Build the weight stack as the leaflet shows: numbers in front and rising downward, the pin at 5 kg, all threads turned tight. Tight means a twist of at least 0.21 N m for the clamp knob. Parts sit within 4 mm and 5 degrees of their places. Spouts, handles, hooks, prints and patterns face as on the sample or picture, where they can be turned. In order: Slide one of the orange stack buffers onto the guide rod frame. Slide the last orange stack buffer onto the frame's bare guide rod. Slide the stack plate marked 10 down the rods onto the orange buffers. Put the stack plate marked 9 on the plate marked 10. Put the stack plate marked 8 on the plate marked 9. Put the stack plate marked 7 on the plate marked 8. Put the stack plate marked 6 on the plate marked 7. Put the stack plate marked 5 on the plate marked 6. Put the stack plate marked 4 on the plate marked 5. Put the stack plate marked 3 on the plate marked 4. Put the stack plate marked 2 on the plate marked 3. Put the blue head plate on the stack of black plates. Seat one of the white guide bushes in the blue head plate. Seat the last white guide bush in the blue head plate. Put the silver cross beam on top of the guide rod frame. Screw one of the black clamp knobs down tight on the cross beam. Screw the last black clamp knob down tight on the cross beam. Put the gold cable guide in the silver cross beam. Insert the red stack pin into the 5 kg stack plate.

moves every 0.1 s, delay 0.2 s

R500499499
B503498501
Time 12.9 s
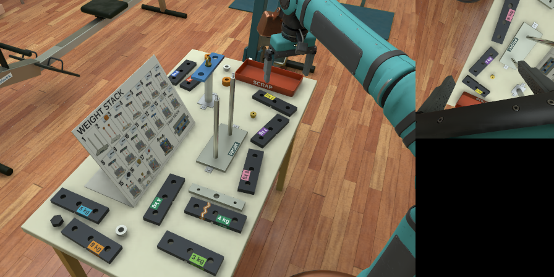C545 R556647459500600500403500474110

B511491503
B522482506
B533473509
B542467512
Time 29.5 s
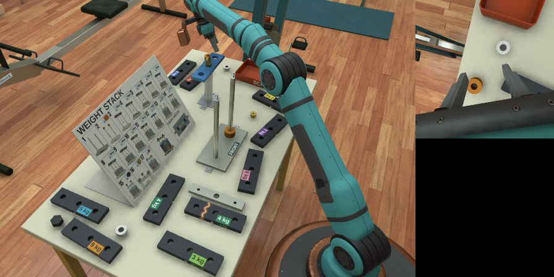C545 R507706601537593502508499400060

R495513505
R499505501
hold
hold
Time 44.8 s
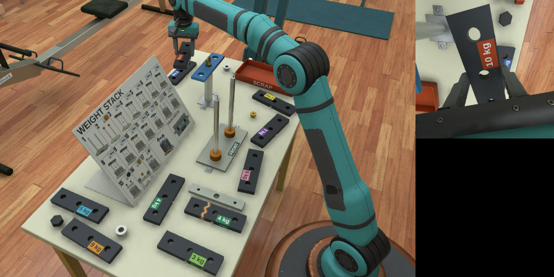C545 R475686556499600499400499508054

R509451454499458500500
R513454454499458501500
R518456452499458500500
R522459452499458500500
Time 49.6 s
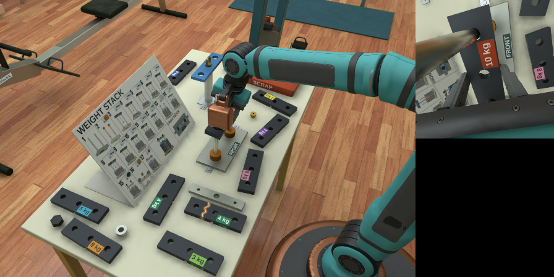C545 R512690465482598508588520458055

R501519499498500496500
R501531499
R501538499
R501540499
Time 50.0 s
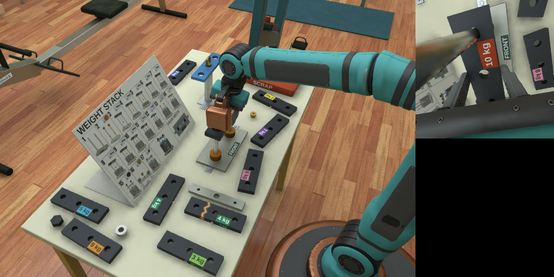C545 R512694465486599506589515457055

R501539499
R501532499
R501524500
R501511500
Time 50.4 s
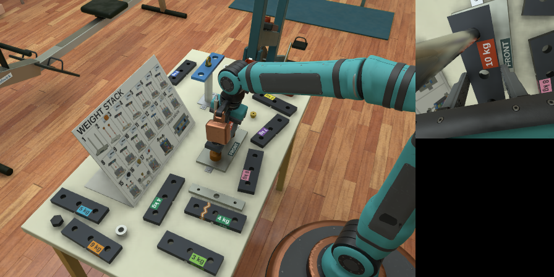C545 R512710465487599506589514457055

hold
R501497499
hold
hold
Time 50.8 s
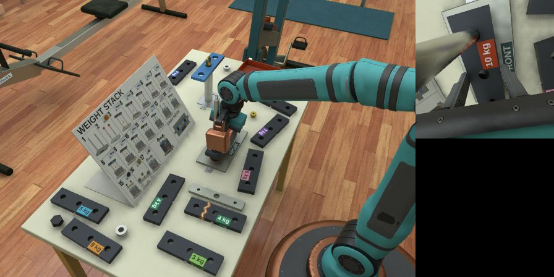C545 R512715465487599506589514457055

R501500500500500501524
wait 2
R501499499
R501493499
R501482499
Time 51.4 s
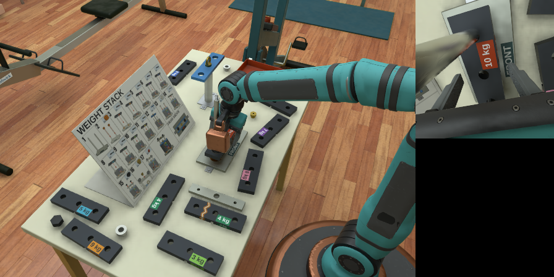C545 R512716465486599506589515457079

R501465500
R501447500
R501433499
R501424499
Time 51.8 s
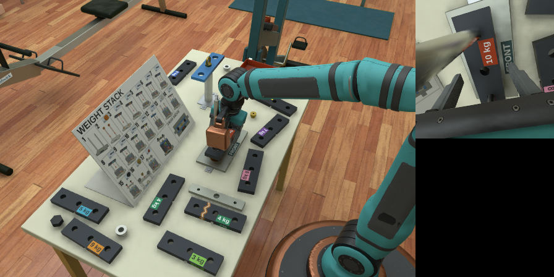C545 R512711465486599506589515457079

R501421499
R501422500
R500431498500501499496
R499442494500503499500
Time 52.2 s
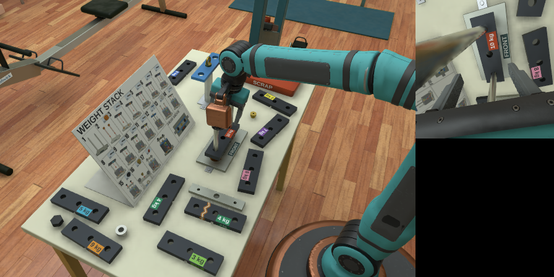C545 R512687465486599506589515457079

R495455484500507499500
R489466472500513499500
R479477458499519499500
R469490448498524498500
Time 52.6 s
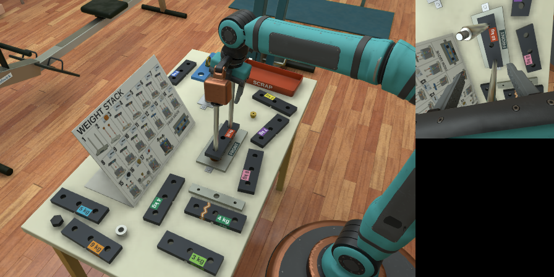C545 R512666463487599506588514454075

R459503443498526498500
R453513443498527498500
R449520445498526499500
R447525447497526499500
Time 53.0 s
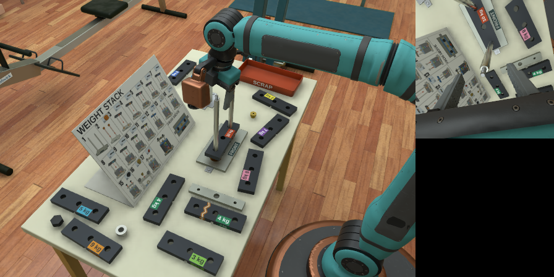C545 R503661448491599508574512434075

R445528449497525500500
R444530451497525500500
R444531453497524500500
R444531453496524500500
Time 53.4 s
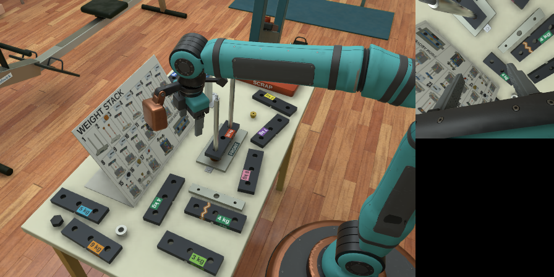C545 R485669430496600508550509414075

R444531453496525500500
R444531453497525500500
R444530453497526500500
R444530452497526500500
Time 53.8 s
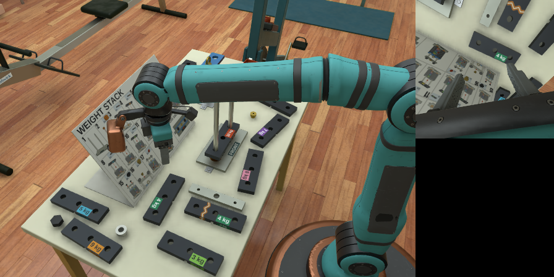C545 R466679414499600505523505403075

R444529452497526501500
R445530453498526501500
R445532454498526501500
R445534455498525501500
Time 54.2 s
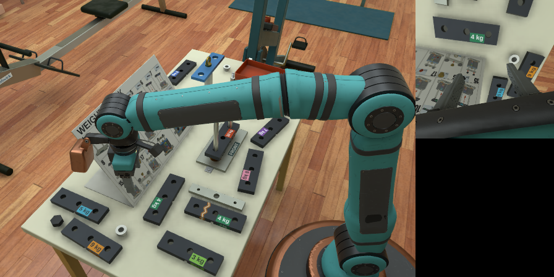C545 R444691396500600502489502401075

R447537458499523501500
R451540463499520501500
R461540471499516501500
R474536482499510501500
